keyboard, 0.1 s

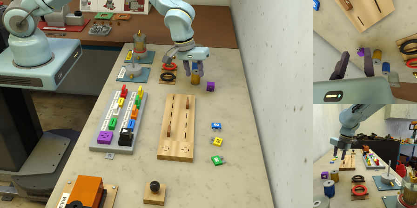R 116 524 863, 22 96 -16, -82 27 51, 39. Camera 620, 0 61 79, 100 0 0

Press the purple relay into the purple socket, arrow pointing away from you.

> d11 f3 w6 k1 q3 j2
